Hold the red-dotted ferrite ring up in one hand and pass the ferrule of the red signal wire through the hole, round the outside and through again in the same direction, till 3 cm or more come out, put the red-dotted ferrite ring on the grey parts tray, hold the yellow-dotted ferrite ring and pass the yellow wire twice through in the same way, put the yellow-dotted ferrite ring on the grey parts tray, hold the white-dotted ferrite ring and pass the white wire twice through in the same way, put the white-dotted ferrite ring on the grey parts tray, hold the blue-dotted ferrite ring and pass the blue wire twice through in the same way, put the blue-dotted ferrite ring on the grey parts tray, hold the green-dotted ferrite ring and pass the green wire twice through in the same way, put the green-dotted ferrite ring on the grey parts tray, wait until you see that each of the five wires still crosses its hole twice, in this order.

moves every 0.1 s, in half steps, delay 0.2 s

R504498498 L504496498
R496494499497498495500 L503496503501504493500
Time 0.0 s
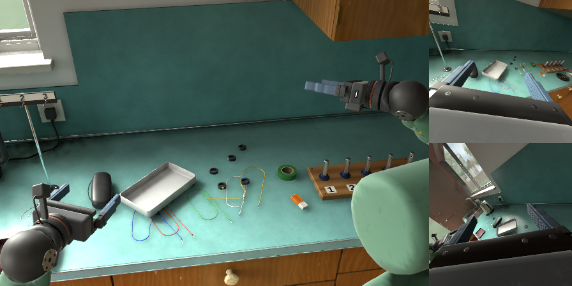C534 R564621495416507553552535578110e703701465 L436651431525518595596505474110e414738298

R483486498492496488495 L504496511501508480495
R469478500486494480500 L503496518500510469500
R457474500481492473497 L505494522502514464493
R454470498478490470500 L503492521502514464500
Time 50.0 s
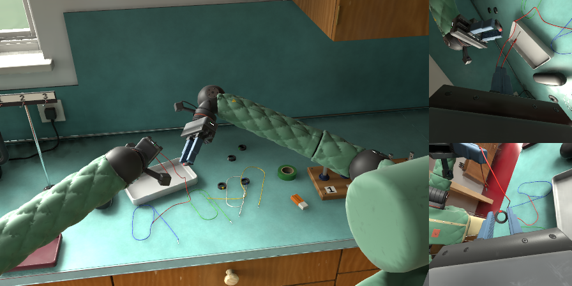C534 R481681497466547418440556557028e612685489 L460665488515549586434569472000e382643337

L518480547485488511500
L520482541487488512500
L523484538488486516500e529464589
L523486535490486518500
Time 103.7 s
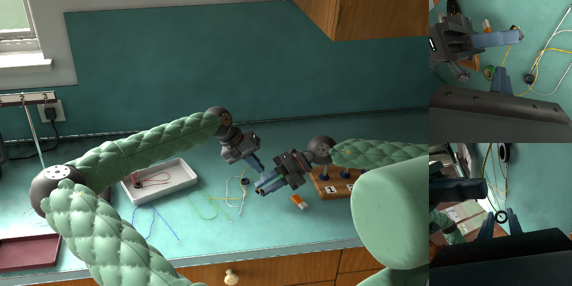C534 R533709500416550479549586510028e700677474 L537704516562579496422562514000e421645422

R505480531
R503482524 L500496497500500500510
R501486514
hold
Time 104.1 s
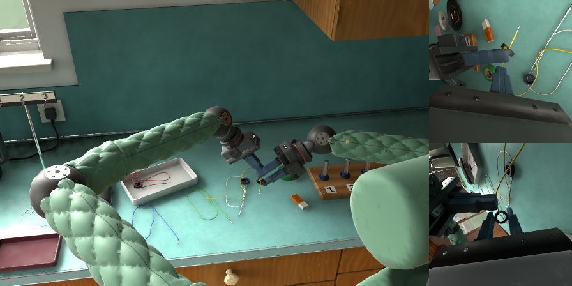C534 R535705507417551479550586511028e699677475 L537704516562579496422562514000e421645422

hold
L497496497
L491488498
L483476501
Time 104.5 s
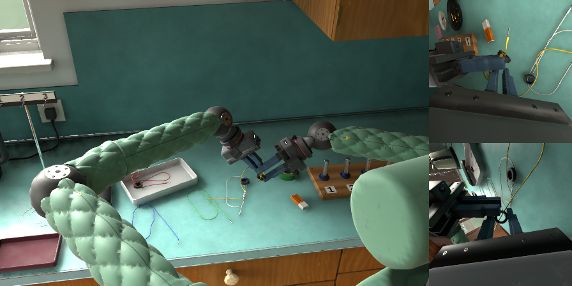C534 R535704509416551479550586511028e699676475 L537704516562579496422562514010e421645422

L472460499
L463452494501500498507
L462460470503502490500e471510470
L465472446506506481513e454530450
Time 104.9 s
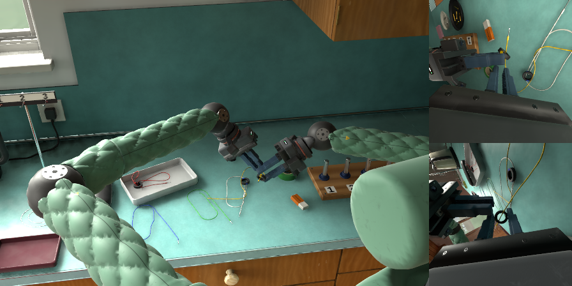C534 R535704509416551479550586511028e699676475 L534700517562579496422562514010e420644421

Re490504505 L471486433505506475500e450550444
L478492434505506475503e453554444
L484496444504504480500
L491498461505504485500
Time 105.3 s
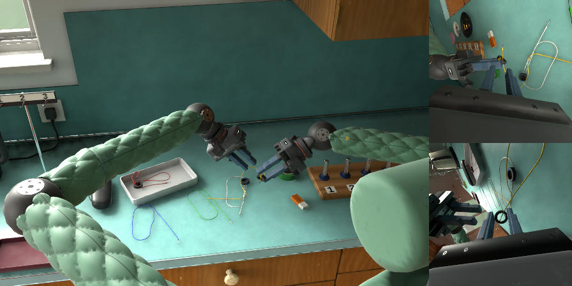C534 R535704509417551479550586511028e699677475 L527694508570572497430569518023e410647410

L497496479
R501498498
hold
hold
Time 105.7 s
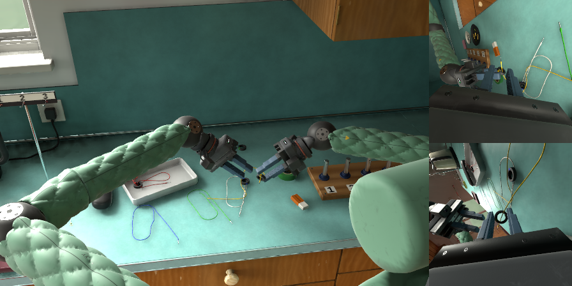C534 R535704509417551479550586511028e699676475 L525694500577564497438575521026e404653402

hold
hold
hold
hold
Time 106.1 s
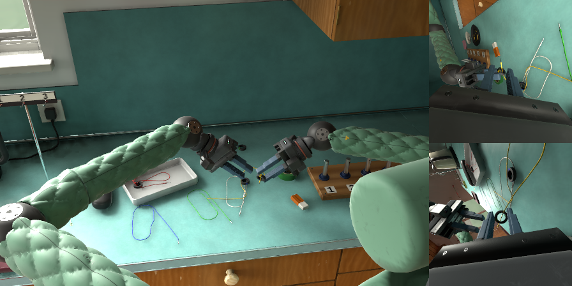C534 R535704509417551479550586511028e699676475 L525694500577564497438576521026e404653402

hold
L508502499489502501500
L513508500477502502500
L516512503469502505500
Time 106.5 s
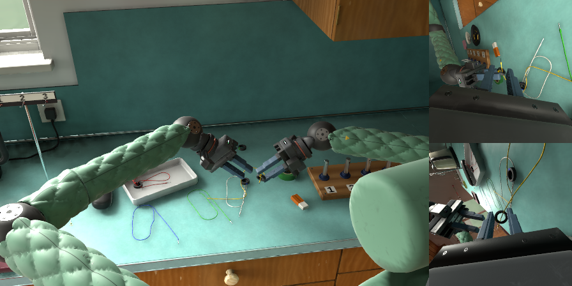C534 R535704509417551479550586511028e699676475 L525694500577564497438576521026e404653402

R501498498 L515512505468502507497
Re488508505 L519512503466502505500e544502556
L521516500468502504497e544506553
L528522495476502503500
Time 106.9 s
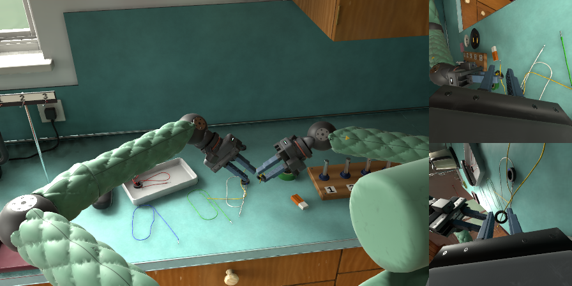C534 R535704509417551479550586511028e699676475 L528696501575564483436576508026e409653409

L533526489485502503500
L531526485
L525518487
L513510490
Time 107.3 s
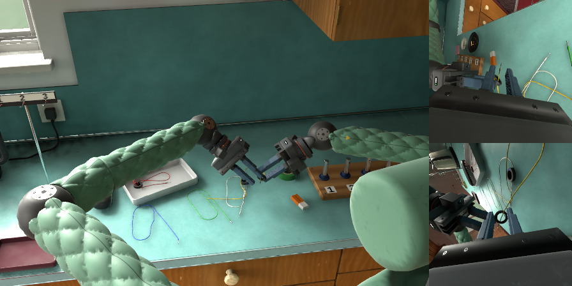C534 R535704509417551479550586511028e699676475 L533701500573562471434575495023e416653416

hold
hold
L498496499500500500477
hold
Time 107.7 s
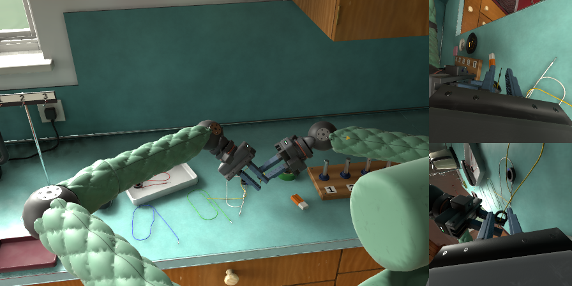C534 R535704509417551479550586511028e699676475 L537704499573562470434575494023e417655418

hold
hold
R498494499502500501500 L500498497503500500500
R499484507507498504500 L500498497513500498500
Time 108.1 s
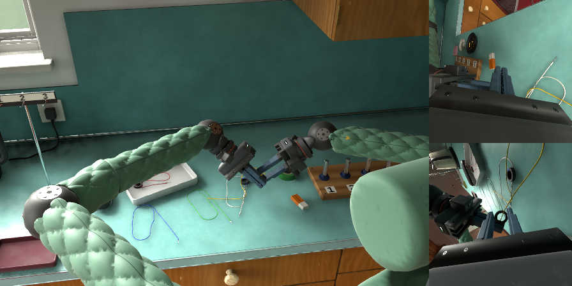C534 R535704510417551479550586511028e699676475 L537704499573562470434575494002e417655418

R502470520512498508500 L498498499525500495500e491510489
R505456531518496510500 L498498499534498495500
R506448536524496512500 L500496500539498494500
R506442542525494514500 L502496501539498494500
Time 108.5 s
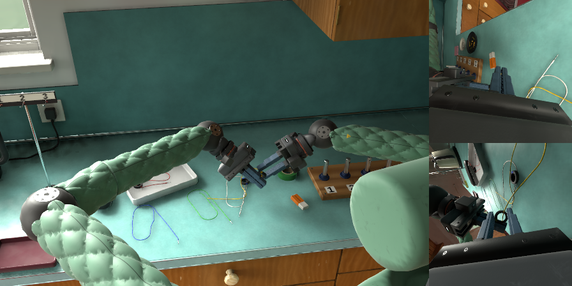C534 R535702512415549480547587515028e699676475 L537704499574563475435576501002e415655416

R505444541525494514500 L502496501539498494500e481520476
R504450535521496513500 L500498500538498493500
R503460527515498510500 L500498500539498491500
R501478514509498505500 L500496500539500491500e484530476
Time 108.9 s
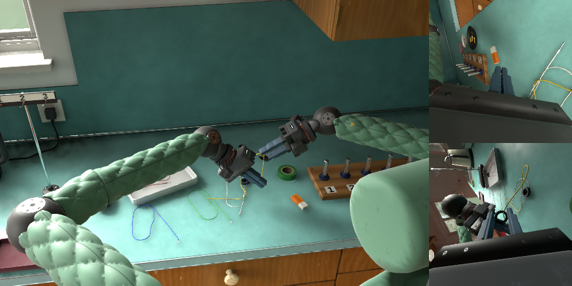C534 R537691520412545485538587532028e700677475 L537704500576564494438576521002e410657410

R500490503 L500492500539498494500
L500494500539498494500
L500496500538498493500
L502494501536500492500
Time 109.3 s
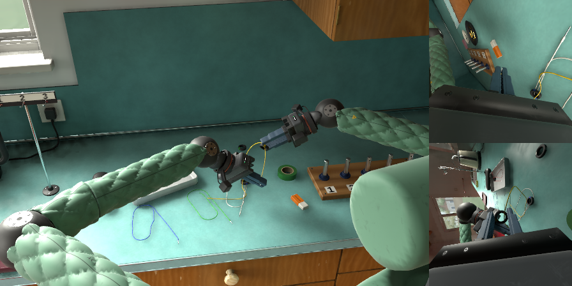C534 R537686524410542486534586539028e699677475 L538704500580559511442570541002e405661403

L501494498532500493518e492534482
L500496497521498497500
hold
L501496498
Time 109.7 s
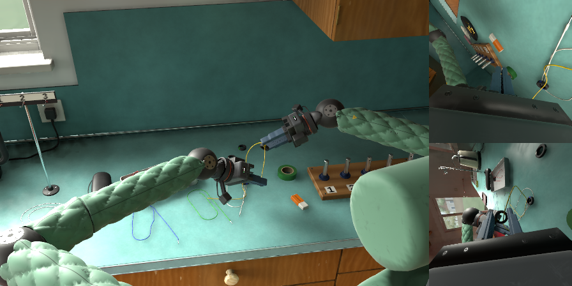C534 R538686524410542486534586539028e700677475 L538703501582550526445561557002e402666398

L498496499
L487488497498502499500
L473476498495504496505
L458458509492508491500
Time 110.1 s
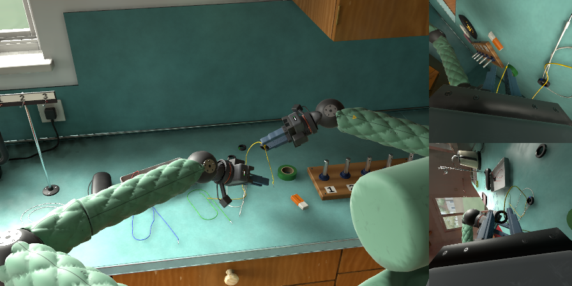C534 R538686524410542486534586539028e700677475 L538703501582549528445559559020e402666397

L454444523488510487500
L459440544483514483500e522532530
L475444557483516480500e537528553
L483454554486514483500
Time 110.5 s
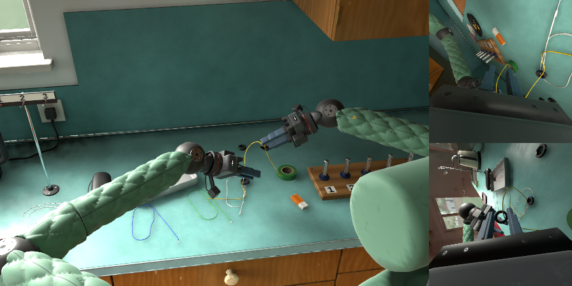C534 R538686524410542487534586539028e700677475 L530696503586546522451565558025e401670395

L490468536489508488500
L494480516494504495500
hold
hold
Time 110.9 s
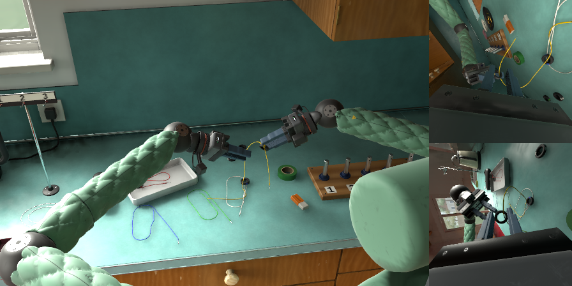C534 R537686524410542486534586538028e699677475 L526687514592538509464576554025e406673402

hold
R498498499
hold
hold
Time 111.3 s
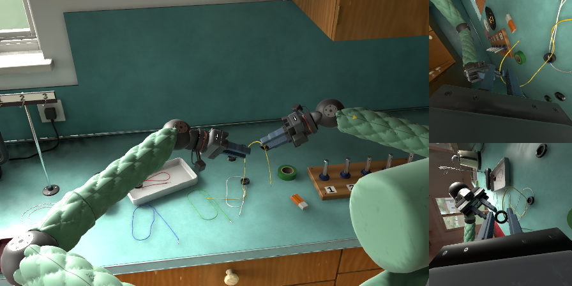C534 R537686524410542486534586539028e700677475 L526686514593537508465577554025e406673403

L500496497
R500496497
hold
hold
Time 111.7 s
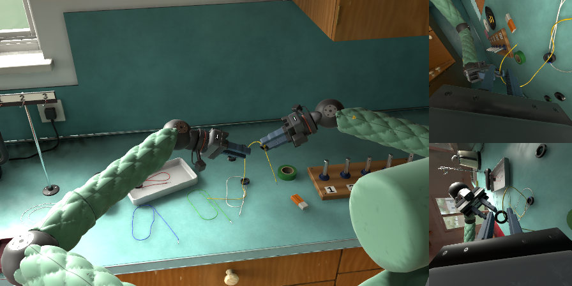C534 R537686524410542486534586538028e699677475 L526686514593537508465577554025e407673403

hold
hold
hold
hold
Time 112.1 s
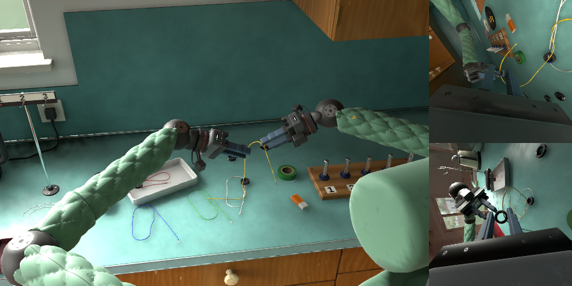C534 R537686524410542486534586539028e699677475 L526686514593537508465577554025e407673403

hold
hold
hold
L510502501510494495500
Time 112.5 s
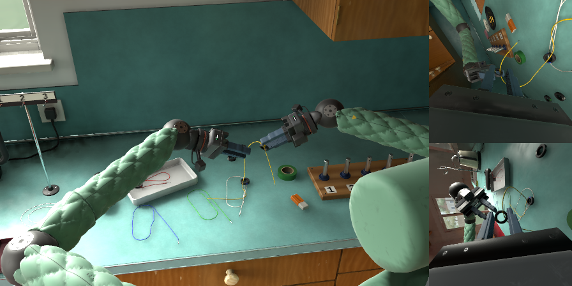C534 R537686524410542486534586538028e699677475 L526686514593537508465577554025e407673403

L519508503518488489500
L527516502523482485500
L526516504524480484500
L529514503524480484500
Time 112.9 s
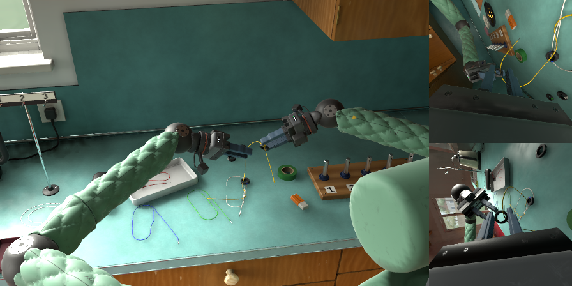C534 R537686524410542486534586539028e699677475 L528687515593533513465575557025e406677401

L530514505524480484500
L536512507520484486500e521560503
L542512510515488489500
L541506514508492494500
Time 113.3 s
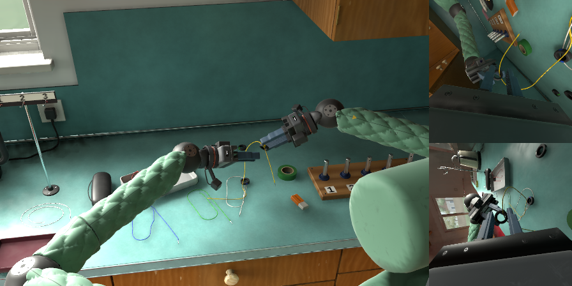C534 R537686524410542486534586539028e699677475 L534691516593519531465568564025e407688398

L533502510
L519498506
L506498500
hold
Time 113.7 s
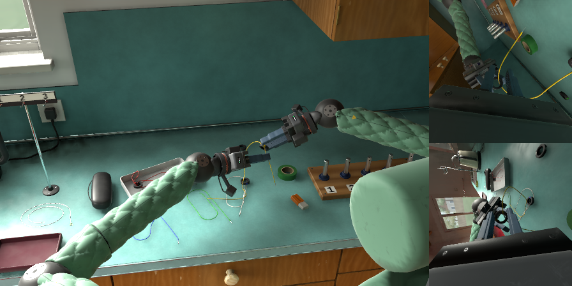C534 R537686524410542486534586538028e699677475 L541693519592512538464566567025e411694400

L500496497500500500475
hold
hold
hold
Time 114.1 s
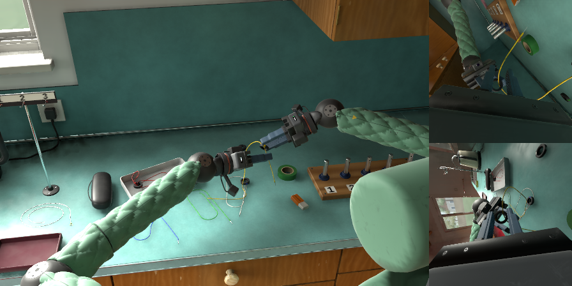C534 R537686524410542486534586539028e699677475 L542693519592512538464566566025e411694401

hold
hold
R500496497 L498498496
R503496503 L493500489496504505500
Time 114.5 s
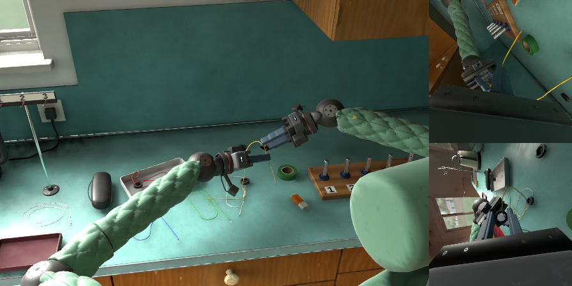C534 R538686524410542487534586538028e700677475 L542693519592512538464566566000e411694401

R509496508 L487502481491510508500
R515496513 L480502475484514510500
R518496516 L475506468478516513500
R518496516 L473508467480516514500e489458504
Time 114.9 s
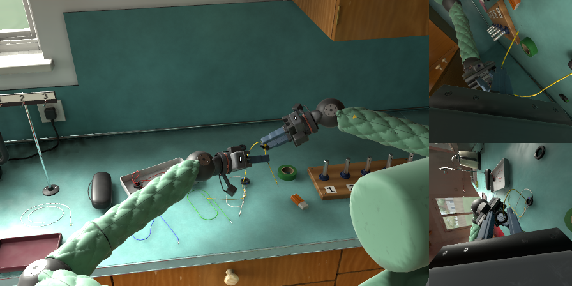C534 R538686525410542486534586539028e700677475 L541694518593516534464567566000e410692401

R520496517 L473510467483514514500
R523496517 L472516465485512511500
R524496515 L469520466488510508500
R524496512 L466524466489510507500
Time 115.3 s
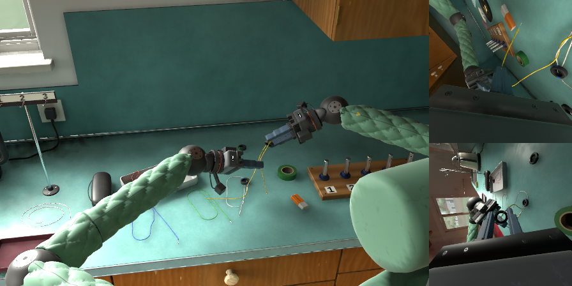C534 R542686529410542486534586538028e701678474 L536696511594528522465572560000e406683400

R525494511 L465524467492508506500
R528494508 L462526470493506505500e493504486
R529494503503502500500 L463524476495506503500e495508488
R529494485507500501500 L463518497497508500500e504516501
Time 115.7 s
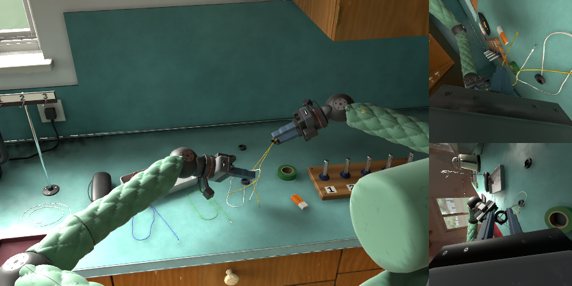C534 R547686532410542486534586538028e703678472 L529701505593534513465575556000e403682395

R527496465511500499500 L465510523503508497500e515524516
R523496446514498499500 L471494546505506494500e527524533
R519494435514498499500 L475478560507504495500e532516543
R510494427514498499500 L482452567e534494556
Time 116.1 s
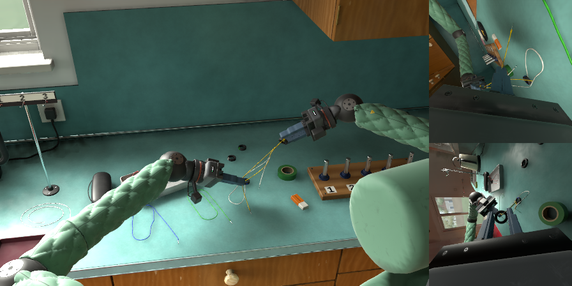C534 R553685530410542489534584542028e709677469 L522705505594535508467576557000e402683393

R503494426517498499500 L491428566503500503500e533472560
R495494432517498499500 L505408559501498508500e532448564
R487494441516498500500 L515402547497496513500e529434559
R477494454514498499500 L525398535493496515500e528422556
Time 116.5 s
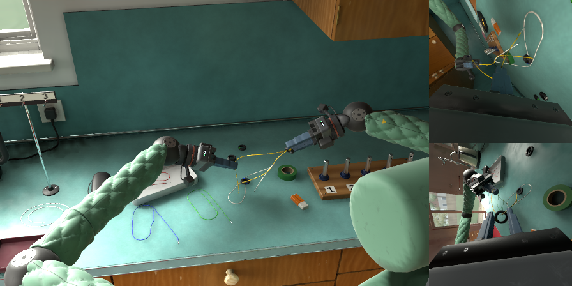C534 R556685516411544493535578551028e717675463 L518697518594533507470574560000e407682401

R469492463514498499500 L531400522490496518500e531414556
R464492472514498499500 L536408510487498521500e534410553
R464496477516498500500 L536420502488498524500
R463494484517498499500 L539432494489498522500
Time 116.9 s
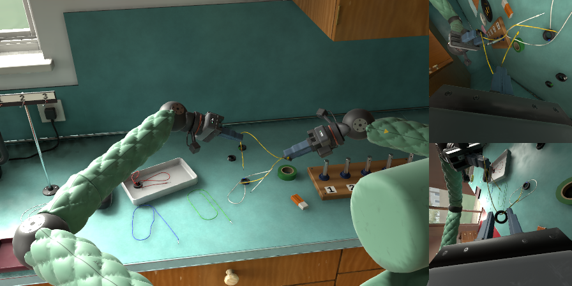C534 R552684507411545496534572560028e718673463 L523678526590542507461573556000e412665411

R464492490517498499500 L539442489489498522500
R466494494514500499500 L534454485490498521500
R467496495516500500500 L530460484493498520500
R470494495517498499500e472494521 L530470484494498519500e529448522
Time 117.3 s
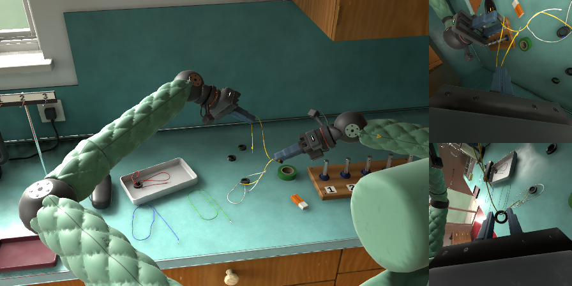C534 R545684504411546500534565568028e713671467 L531664526582557504449571549000e417648418

R474494496515498497500 L530478484497498519500e529452522
R485494495508500499500 L533486480500496518500e525456516
R492496493 L538494480503494518500e525462516
R498494493 L534498479514494515500e513472506
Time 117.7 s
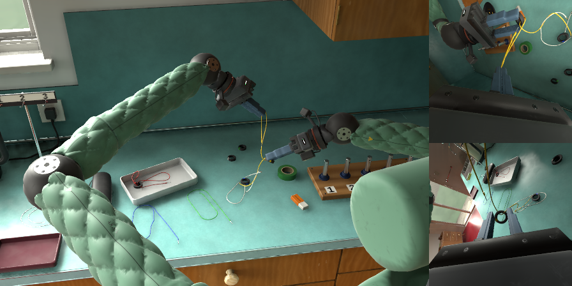C534 R539683504412547504534557575028e709669470 L537658523574568503439565545000e421636420

L520502483525496508500e497490495
R498498493 L503506484530496505500e483500483
R495496493 L493504489530496502500e480506480
L494504492524498500500
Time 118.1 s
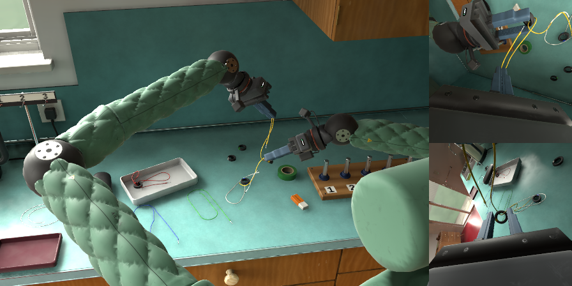C534 R538683503411546505534556576028e709669471 L544658520566574512431554548000e422628420

L497502495517498499500
L501500496508500499500
hold
hold
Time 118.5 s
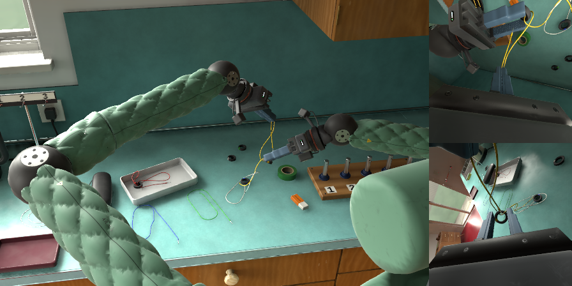C534 R538683503412546505534556575028e709669471 L543659519565571525430546555000e418628415

hold
L497496497
hold
R497498495 L497496497
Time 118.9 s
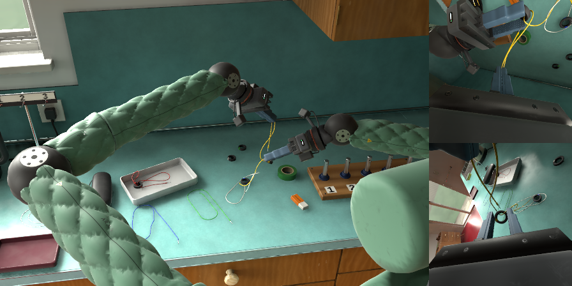C534 R538683503411546505534556575028e709669471 L544660519565571526430544556000e418628415

R497498495 L495498496
R495496496
hold
hold
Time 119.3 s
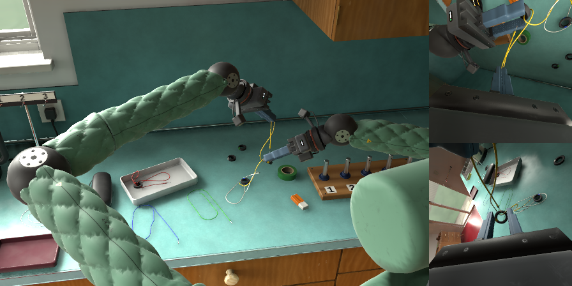C534 R538683503411546505534556575028e708669471 L543659519565571526430544556000e417628415

hold
hold
hold
R498498496
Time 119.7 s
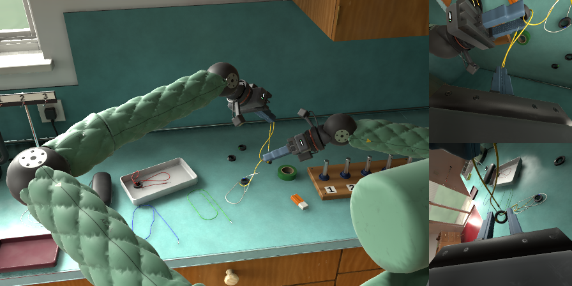C534 R537683503412546505534556575028e708669471 L543660519566571526430544556000e417628415

hold
hold
hold
hold
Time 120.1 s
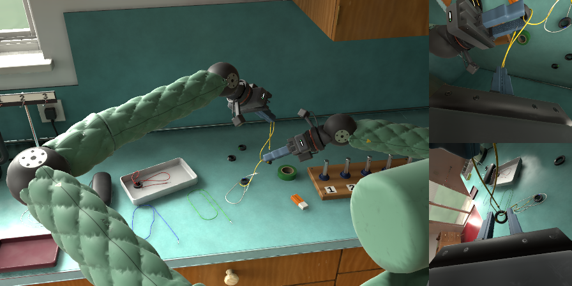C534 R537683503412546505534556575028e708669471 L543660519565571526430544556000e417628414

hold
hold
L495502488
L493506478
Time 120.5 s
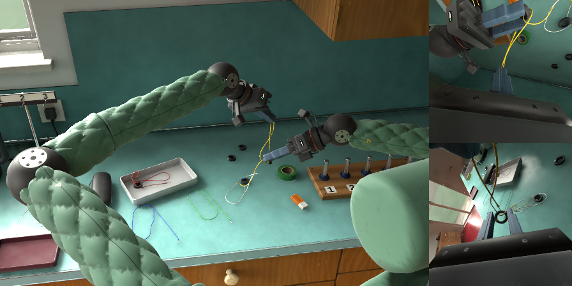C534 R537683503412546505534556575028e708669471 L543660519565571526430544556000e417628414

L491512474
L494516479
L496520483501498498500
L495522485501496498500e493516496
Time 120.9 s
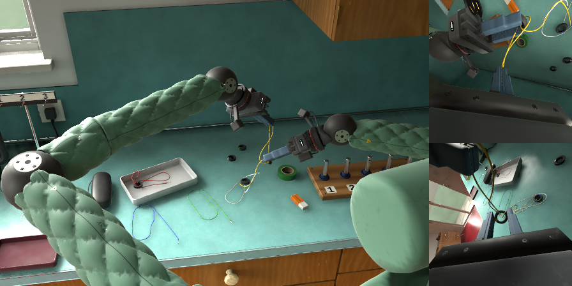C534 R537683503412546505534556575028e708669471 L542662515566571526430544556000e415629412

L490524481502490494500e486516488
L487526481503484490500e479520479
L486534485503478487500e480524480
L488538490502476486500e483522483
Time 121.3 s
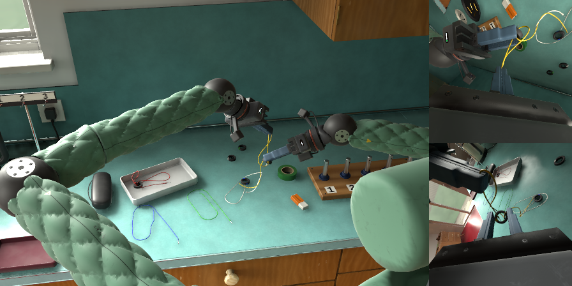C534 R537683503411546505534556575028e708669471 L541667512566569531428546553000e412631410

L493538489503476484500e484512481
L495540485503476484500
L497534485505478485500
L499526486503480487500
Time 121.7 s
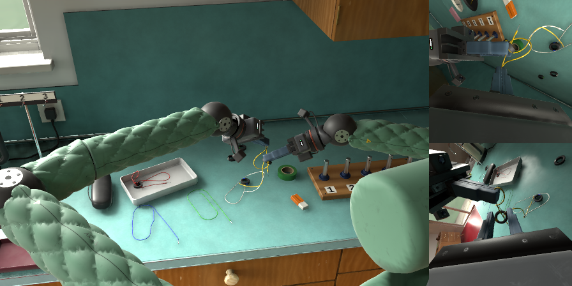C534 R537683503412546505534556575028e708669471 L539676510567561543426552541000e408632404

L498514490
L500504494501496498500
hold
hold
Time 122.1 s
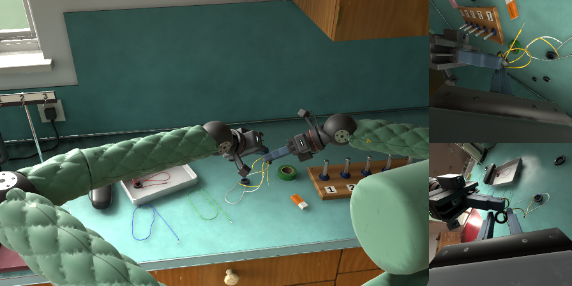C534 R537683502412546505534556576028e708670471 L538680508566555551425557534000e405632400

hold
hold
hold
hold
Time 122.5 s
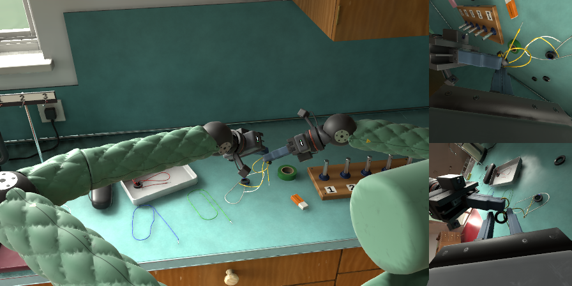C534 R537683503412546505534556575028e708670471 L538681508565555551425557534000e405632400

hold
hold
hold
hold
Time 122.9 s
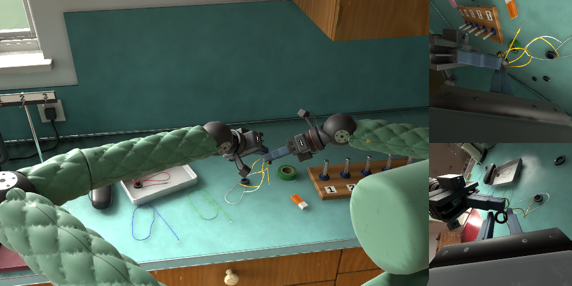C534 R537683503412546505534556575028e708670471 L538681508565555551425557534000e405632400

L500496497501500498510
hold
hold
L501498496
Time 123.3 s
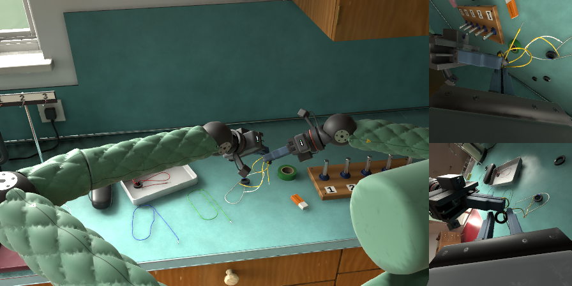C534 R537683503412546505534556575028e708670471 L538680508566555552425557534010e405632400

L500498494
L492490491
L482480484
L471470475
